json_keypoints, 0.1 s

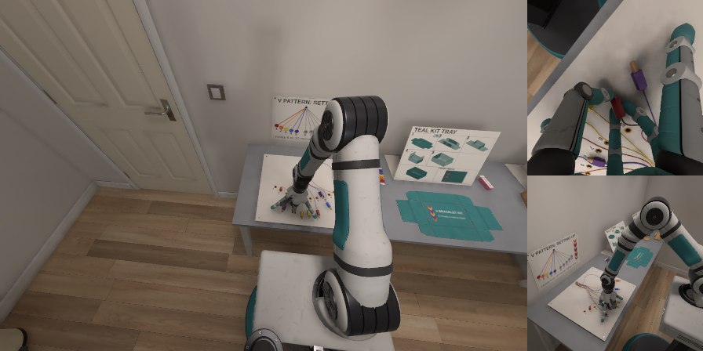R 461 85 836, -10 1 -99, 99 -13 -11, 19, tips 0 -17 145, 104 -34 137, 11 15 145, -10 14 145, -105 -34 136. Base. Camera 15 195 1703, 58 6 -81, 10 -100 0
{"arm": {"points": [473.1, 83.5, 955.1, 441.1, 87.8, 837.8, 479.9, 82.6, 833.7], "thumb": [0.0, -17.1, 144.9], "index": [103.5, -33.8, 137.3], "middle": [11.0, 14.8, 145.2], "ring": [-10.5, 13.9, 145.2], "little": [-105.0, -34.3, 136.1]}, "base": [0.0, 0.0, 0.000]}

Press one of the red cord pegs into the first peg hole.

{"arm": {"points": [489.3, 81.9, 958.2, 446.7, 87.2, 844.3, 486.1, 81.9, 836.5], "thumb": [0.0, -19.2, 145.4], "index": [108.6, -35.3, 133.2], "middle": [11.1, 15.9, 145.7], "ring": [-10.5, 15.5, 145.7], "little": [-107.6, -34.8, 134.0]}, "base": [0.1, -0.2, 0.000]}
